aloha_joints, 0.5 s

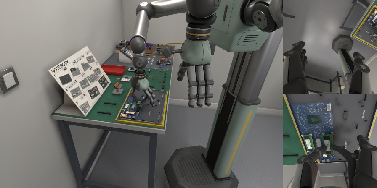R joints 82 12 -111 88 -66 -7 7, 483 -26 67, 0 0 -100, -94 35 0, 12, tips 0 -18 144, 23 78 145, 0 13 145, -23 78 145. L joints 150 65 -138 128 -84 22 -126, 397 363 359, 0 0 -100, 1 -100 0, 126, tips 0 76 145, 23 -74 147, 0 -74 147, -23 -74 147. Torso joints 888. Base. Camera 615 798 620, -14 -84 -52, -99 17 0
[2.625, 1.142, -2.413, 2.237, -1.467, 0.386, -2.193, 1.00, 0.000, 0.076, 0.145, 0.023, -0.074, 0.147, 0.000, -0.074, 0.147, -0.023, -0.074, 0.147, 1.433, 0.206, -1.945, 1.541, -1.157, -0.125, 0.124, 0.10, 0.000, -0.018, 0.144, 0.023, 0.078, 0.145, 0.000, 0.013, 0.145, -0.023, 0.078, 0.145, 0.888, 0.000, 0.000, 0.000]

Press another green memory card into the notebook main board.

[2.625, 1.144, -2.413, 2.237, -1.467, 0.386, -2.194, 1.00, 0.000, 0.076, 0.145, 0.023, -0.074, 0.147, 0.000, -0.074, 0.147, -0.023, -0.074, 0.147, 1.405, 0.179, -1.959, 1.484, -1.133, -0.128, 0.091, 0.00, 0.000, -0.013, 0.142, 0.023, 0.079, 0.145, 0.000, 0.005, 0.142, -0.023, 0.078, 0.145, 0.888, 0.000, 0.000, 0.000]
